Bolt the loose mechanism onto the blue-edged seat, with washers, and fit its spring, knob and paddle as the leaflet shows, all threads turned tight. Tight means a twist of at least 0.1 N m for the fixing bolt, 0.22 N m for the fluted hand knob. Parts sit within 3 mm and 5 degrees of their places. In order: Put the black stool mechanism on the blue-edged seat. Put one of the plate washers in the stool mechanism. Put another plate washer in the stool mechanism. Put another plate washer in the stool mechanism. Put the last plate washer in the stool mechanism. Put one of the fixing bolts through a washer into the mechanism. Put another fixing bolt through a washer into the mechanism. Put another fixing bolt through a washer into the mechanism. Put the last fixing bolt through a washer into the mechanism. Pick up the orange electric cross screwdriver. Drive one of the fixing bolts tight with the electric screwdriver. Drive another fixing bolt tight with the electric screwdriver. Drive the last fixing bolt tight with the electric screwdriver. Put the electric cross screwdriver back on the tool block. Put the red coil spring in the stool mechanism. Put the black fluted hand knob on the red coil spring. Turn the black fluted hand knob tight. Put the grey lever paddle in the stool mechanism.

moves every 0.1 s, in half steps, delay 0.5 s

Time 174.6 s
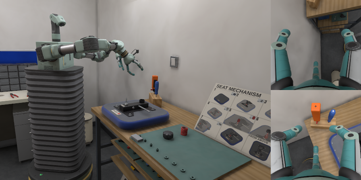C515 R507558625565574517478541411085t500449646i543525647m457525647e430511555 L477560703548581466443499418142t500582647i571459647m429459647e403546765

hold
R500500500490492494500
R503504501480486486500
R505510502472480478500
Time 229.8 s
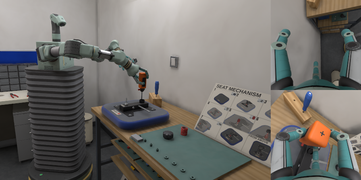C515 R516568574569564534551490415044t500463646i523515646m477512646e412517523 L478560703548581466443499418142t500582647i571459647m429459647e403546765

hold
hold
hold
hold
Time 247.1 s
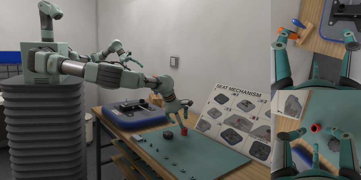C515 R561603478544586523424550458060t500462646i533519647m467519646e476537426 L496560611554581477463499407142t500582647i571459647m429459647e410546654

R521544512500500500500
R516538510
R512532507
R512530505
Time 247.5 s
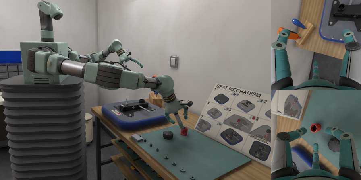C515 R561603478545586524424550459060t500462646i533519647m467519646e476537426 L496559611554581477463499407142t500582647i571459647m429459647e410546654

R510526506
R507520505
hold
hold
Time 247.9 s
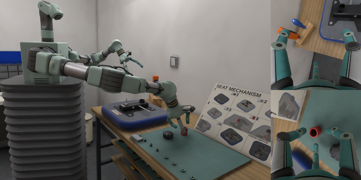C515 R565611480544587524424550459060t500462646i533519647m467519646e478543433 L496560611554581477463499407142t500582647i571459647m429459647e410546654

Rt500504500i496498500m503498500
Rt500505500i495497500m504498500
hold
Rt500505500i495497500m504498500
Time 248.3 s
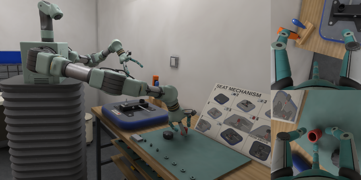C515 R567616481544587524424550459060t500462646i533519647m467519646e479546437 L496560611554581477463499407142t500582647i571459647m429459647e410546654

Rt500504500i495497500m504498500
Rt500504500i495497500
Rt500499500i495497500m504498500
Ri495497500m504498500
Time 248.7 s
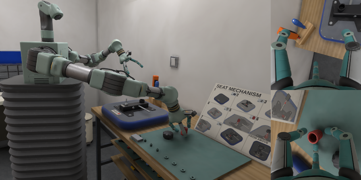C515 R567616482544586524424550459054t500465646i530518647m469518646e479546438 L496560611554581477463499407142t500582647i571459647m429459647e410546654

Rt500498500i495497500
Ri495497500m504498500
Ri495497500
Ri500500499m503498500
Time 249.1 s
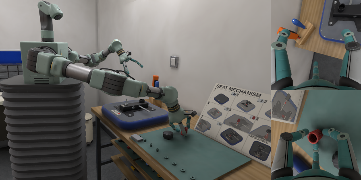C515 R567616482544586524424550459044t500470647i525515647m473515646e479546438 L496560611554581477463499407142t500582647i571459647m429459647e410546654

Rm504498500
Rt500503499i495497498m503498499
Rt500507498i490494496m507496497
Rt500505499i493496498m503498498
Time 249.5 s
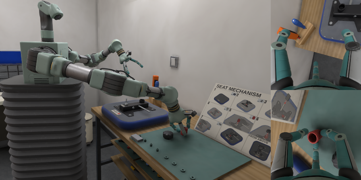C515 R567616482544587524424550459039t500468647i520512647m477513646e479546438 L496560611554581477463499407142t500582647i571459647m429459647e410546654

Rt500505499i494496498m505497498
Rt500504499i493497497m506496497
Rt500505499m507496497
hold
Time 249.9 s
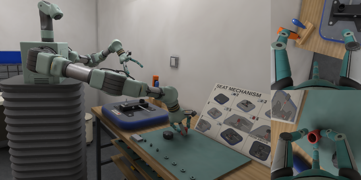C515 R567616482544587524424550459036t500468647i519511646m479512647e479546438 L496560611554581477463499407142t500582647i571459647m429459647e410546654

hold
Ri493497497
hold
R499496503
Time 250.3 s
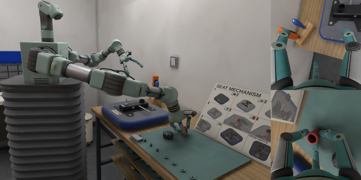C515 R567616482544587524424550459033t500470646i517509646m479512646e479546438 L496560611554581477463499407142t500582647i571459647m429459647e410546654

R502496504
hold
hold
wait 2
R494480501498498496500
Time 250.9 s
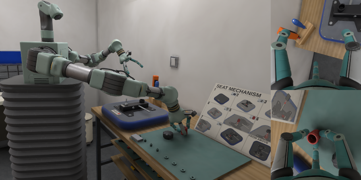C515 R567616482544587524424550459032t500471646i517510646m479512646e479546438 L496560611554581477463499407142t500582647i571459647m429459647e410546654

R490462507495496494500
R476442523492492488500
R458430541488488484500
R437424562487486482500i494497497m506495497
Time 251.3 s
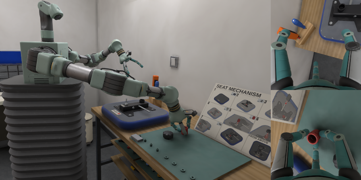C515 R568616482544587524424550459032t500471646i516510646m479512646e479547439 L496560611554581477463499407142t500582647i571459647m429459647e410546654

R422420576486484485500t500505498i493496497m507494497
R411420586488484486500t500506498i492495496m509494496e504436494
R405422587490484489500i491495496
R399426585491482491500t500507498i492495496
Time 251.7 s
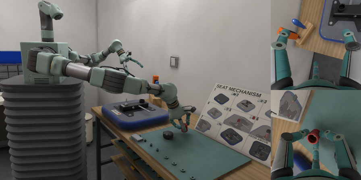C515 R566611484547586522427552456031t500471646i515510646m480512646e479544437 L496560611554581477463499407142t500582647i571459647m429459647e410546654

R393430582493480495500m509494496
R386434576494478496500
R379438571496478502500
R377440567496476506500
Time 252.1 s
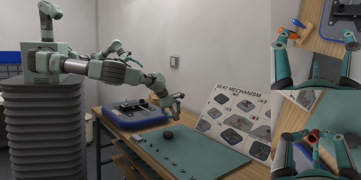C515 R556600496552583521435554446030t500471646i515510645m480511646e479535432 L496560611554581477463499407142t500582647i571459647m429459647e410546655

R376440565499474512500
R377444567500474518500
R377450567501474524500e504456531
R376462570500476527500
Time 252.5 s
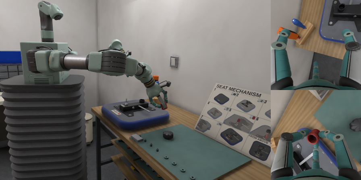C515 R540589508553582523443554438030t500471646i514510645m480511646e479526432 L496560611554581477463499407142t500582647i571459647m429459647e410546654

R374476571501476529500
R375492572502478528500
R380508568502480528500t499507498i493495497
R398520559502482528500
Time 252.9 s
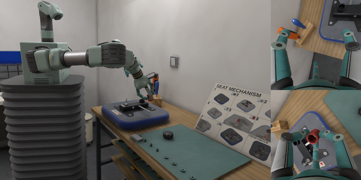C515 R521581519545585528449551431030t500471646i514510645m480511646e479518434 L496560611554581477463499407142t500582647i571459647m429459647e410546654

R417526545502482528500
R447520528503488521500
hold
hold
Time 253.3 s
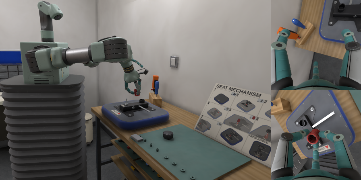C515 R502578531529590533451544425030t500471646i514510645m480511646e480514440 L496560612554581477463499407142t500582647i571459647m429459647e410546654

hold
R496498497501498502500
hold
hold
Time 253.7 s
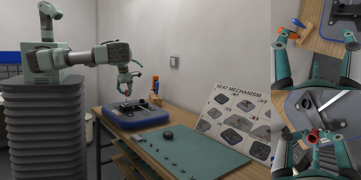C515 R489582538514592536452538421030t500471646i515510646m480511646e482517446 L496560612554581477463499407142t500582647i571459647m429459647e410546654

hold
R499512498491500504500
R499528498484500508500
R499546498484500508500
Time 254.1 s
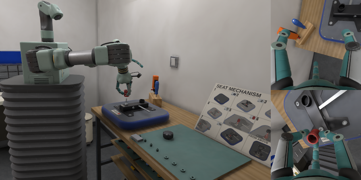C515 R488582538512592537452538421030t500471646i515509646m480511646e482518447 L496560611554581477463499407142t500582647i571459647m429459647e410546654

R499556498489500505500
R498556496
R498548496
R498538496
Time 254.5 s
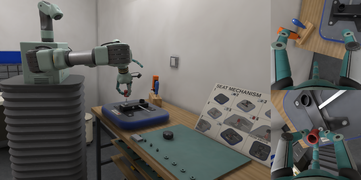C515 R489583538511593535452536420030t500471646i515509646m480511646e482518447 L496560611554581477463499407142t500582647i571459647m429459647e410546654

R496528497
R496516497
hold
hold
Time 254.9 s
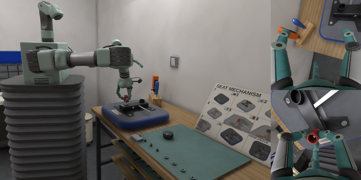C515 R489591538508595529451529418030t500471646i515509646m480511646e483521451 L496560612554581477463499407142t500582647i571459647m429459647e410546654

hold
hold
hold
R499498498
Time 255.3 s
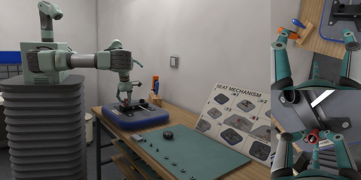C515 R489596538508595529451529418030t500471646i515509646m480511646e484525452 L496560611554581477463499407142t500582647i571459647m429459647e410546654

R500498496
hold
Ri493495496m508493496
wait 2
Rt500504498i497498498m505497498
Rt500501500i500500501m500501500
Rt500499500i502501500m499501500
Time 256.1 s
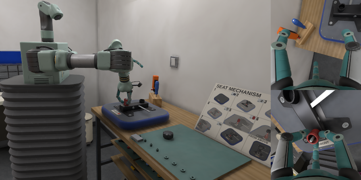C515 R489596538508595529451529418030t500471646i515509646m480511646e484525451 L496560611554581477463499407142t500582647i571459647m429459647e410546654

Rt500497500i503501500m498501500
Rt500496500i504502500m497502500
Rt500493500i510505500m493504500
R497498499t500496500i511506500m493504500
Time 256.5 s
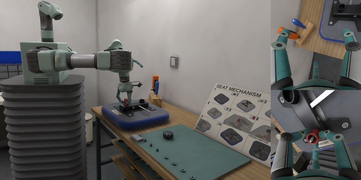C515 R489596538508595529451529418030t500471646i515509646m480511646e484525451 L496560611554581477463499407142t500582647i571459647m429459647e410546654

Rt500499500i510505500
Rt500502500
Ri503502501
Rm499501501
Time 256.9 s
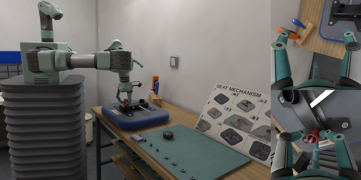C515 R489596538508595529451529418036t500468646i517510646m478513646e484525451 L496560611554581477463499407142t500582647i571459647m429459647e410546654

R498498496
hold
hold
R498476496
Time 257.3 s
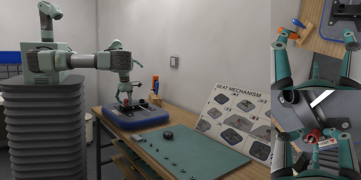C515 R489596538508595529451529418051t500465646i528516646m471516646e484525451 L496560611554581477463499407142t500582647i571459647m429459647e410546654

R496454497t500496501i504502500m497502500
R499434498499498498500t500490501i509505500m492505500
R503430492500496496500t500491500
R520436477500490491500
R541446456498486487500
R565454432497482484500t500499500
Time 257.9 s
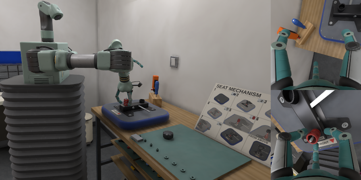C515 R489595538508595529451529418052t500466646i529517647m470517647e484525451 L496560611554581477463499407142t500582647i571459647m429459647e410546654

R586462413496480482500
R598470401497478481500
R604478395497478479500
R605490393496476478500
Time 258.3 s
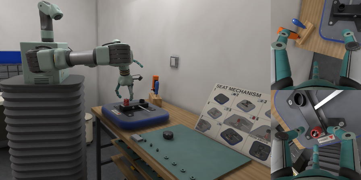C515 R490586536509595529454530417070t500457647i538522647m463522647e483519450 L496560612554581477463499407142t500582647i571459647m429459647e410546654

R605502393493472477500
R605514393488470479500
R605524391483470484500
R603530392476474492500
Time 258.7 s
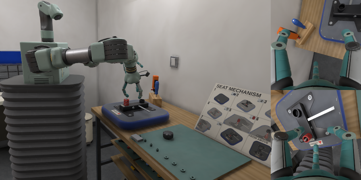C515 R503580524515595529466533412072t500456647i538522647m462522647e480514440 L496560611554581477463499407142t500582647i571459647m429459647e410546654

R597536390470476499500
R590544389468480507500
R579554388468480511500
R568566389470482517500
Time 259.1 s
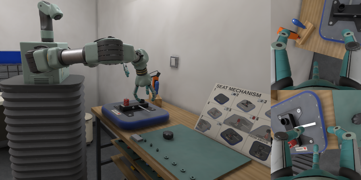C515 R520581508521594528483532407072t500456647i538522647m462522647e477515429 L496560611554581477463499407142t500582647i571459647m429459647e410546654

R555574395474482519500
R542576413478484524500
R528572435483486524500
R516550461486490518500
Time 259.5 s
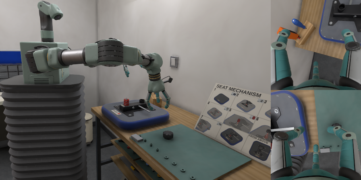C515 R535587491519597517495518402072t500456647i538522647m462522647e477516429 L496560611554581477463499407142t500582647i571459647m429459647e410546654

R506528481
hold
hold
R495498498500500500500
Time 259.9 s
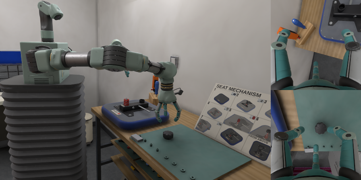C515 R544598475506600504503504400072t500456647i538522647m462522647e480521436 L496560611554581477463499407142t500582647i571459647m429459647e410546654

R496498497
hold
hold
R495516498
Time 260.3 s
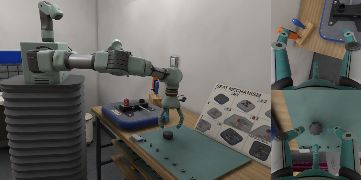C515 R546604472500600500506500400072t500456647i538522647m462522647e482526444 L496560611554581477463499407142t500582647i571459647m429459647e410546654

R495534498
R495544498
R496542497
R497536499
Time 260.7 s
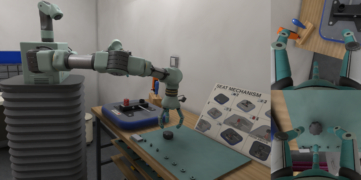C515 R545604472500600500506500400072t500456647i538522647m462522647e482527444 L496560611554581477463499407142t500582647i571459647m429459647e410546654

R497532499
R497530499
R496528497
R496520497
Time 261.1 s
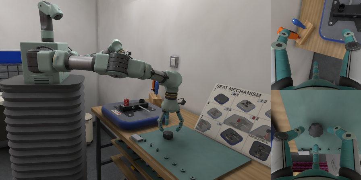C515 R545608472500600500506500400072t500456647i538522647m462522647e482529444 L496560611554581477463499407142t500582647i571459647m429459647e410546654

hold
hold
Rt500504500i496498500m504497500
Rt500505500i496497500
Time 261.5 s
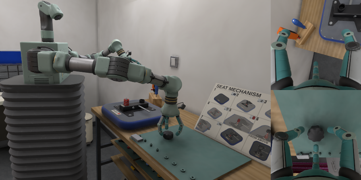C515 R545614472500600500506500400072t500456647i538522647m462522647e483533446 L496560611554581477463499407142t500582647i571459647m429459647e410546654

Rt500505500i496497500m505497500
Rt500505500i495497500m505497500
Rt500505500i495497500m505497500
Rt500505500i495497500m505497500
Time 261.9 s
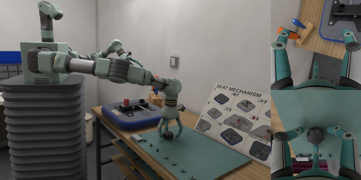C515 R546616472500600500506500400072t500456647i538522647m462522647e483535446 L496560611554581477463499407142t500582647i571459647m429459647e410546654

Rt500505500i495497500m505497500
Rt500505500i495497500m505497500
Rt500505500i495497500m500500499
Rt500500499i495497500
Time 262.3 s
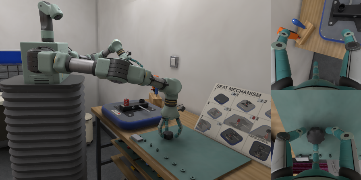C515 R545616472500600500506500400059t500462647i533519647m468519647e483535446 L496560611554581477463499407142t500582647i571459647m429459647e410546654

Rt500504499i496498498m506497498
Rt500508497i491495496m513493496
Rt500513496i487492494m517490494
Ri486492494
